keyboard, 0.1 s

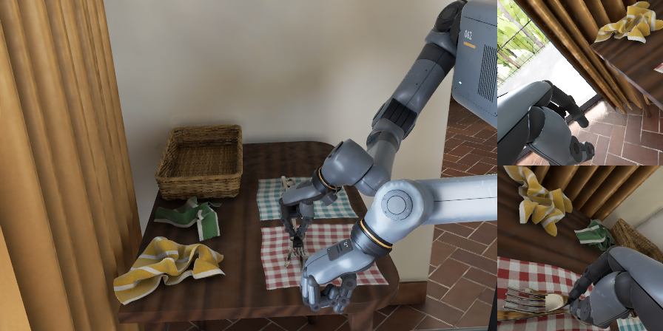R 84 589 979, 0 100 9, -87 -5 49, 0, tips 16 39 123, 24 54 125, 6 45 64, -14 42 57. L 106 545 665, 0 100 1, 100 0 1, 10, tips 17 -28 124, 25 -65 124, 6 -44 75, -13 -40 66. Base. Camera 648, -2 40 92, 100 4 0

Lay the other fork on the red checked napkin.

R> f4 s3 L> s3
